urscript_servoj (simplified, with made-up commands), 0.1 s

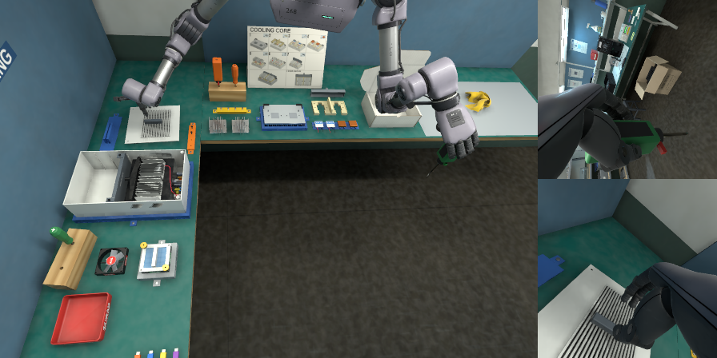R joints -10 43 71 29 -99 151, 189 -651 100, 1 0 -100, -95 -30 -1, 36, tips 15 21 124, 23 72 126, 5 72 125, -13 73 122, -34 73 109. L joints 21 21 122 -17 -109 -10, 452 469 459, -15 55 -82, -97 -25 0, 35, tips 15 -22 124, 23 -72 126, 5 -72 125, -13 -72 121, -32 -68 109. Torso joints 698. Base. Camera 1070 -18 1067, -55 -2 -84, -16 98 8
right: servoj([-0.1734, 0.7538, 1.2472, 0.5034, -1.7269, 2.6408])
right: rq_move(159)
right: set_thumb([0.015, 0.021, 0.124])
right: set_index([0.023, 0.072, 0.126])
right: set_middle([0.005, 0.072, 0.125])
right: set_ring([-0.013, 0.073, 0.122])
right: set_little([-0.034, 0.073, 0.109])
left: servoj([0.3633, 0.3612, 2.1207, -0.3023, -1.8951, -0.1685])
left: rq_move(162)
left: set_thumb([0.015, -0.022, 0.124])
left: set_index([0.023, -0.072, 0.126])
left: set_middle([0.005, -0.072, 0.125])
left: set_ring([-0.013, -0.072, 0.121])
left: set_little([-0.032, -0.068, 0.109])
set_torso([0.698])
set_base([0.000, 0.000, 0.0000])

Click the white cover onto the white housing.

right: servoj([-0.1564, 0.7364, 1.2179, 0.4809, -1.7143, 2.6267])
right: set_index([0.022, 0.073, 0.126])
left: servoj([0.3663, 0.3610, 2.1201, -0.3034, -1.8964, -0.1710])
left: rq_move(201)
left: set_thumb([0.021, -0.074, 0.096])
left: set_index([0.021, -0.042, 0.115])
left: set_middle([0.005, -0.055, 0.120])
left: set_ring([-0.012, -0.064, 0.119])
left: set_little([-0.036, -0.066, 0.109])
set_base([0.000, 0.000, -0.0004])
